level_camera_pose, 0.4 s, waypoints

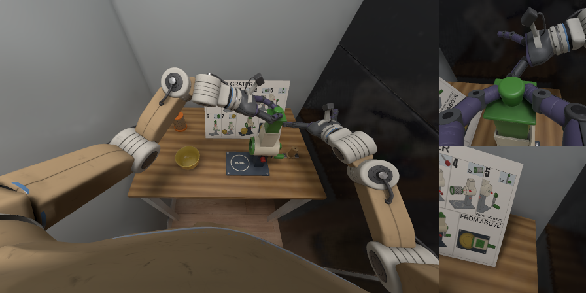R 340 401 434, -1 38 92, 98 -20 9, 126, tips 0 -101 126, 0 101 129. L 180 317 360, 91 40 13, 13 1 -99, 20, tips 0 18 145, 0 -19 146. Base. Camera 660, 0 82 58, 100 0 0
R585600358499538592598480509126t500500500i500500500 L545579340591540513513501401020t500500500i500500500 B500500500

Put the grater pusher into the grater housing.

Ri500501499 L545582340591540513513501401005t500476488i500534482
